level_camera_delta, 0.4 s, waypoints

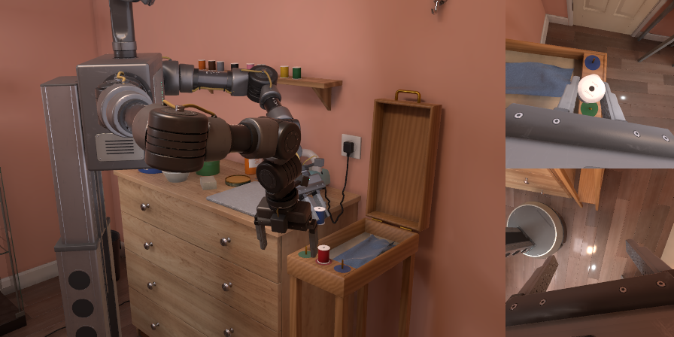R 71 513 1081, 11 96 26, 92 0 -38, 110. L 184 568 1404, 41 76 -51, -78 0 -63, 33. Base. Camera 1519, -1 29 96, 100 2 0

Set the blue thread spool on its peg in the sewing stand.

R500500500 L519541464500503500490 B500500500
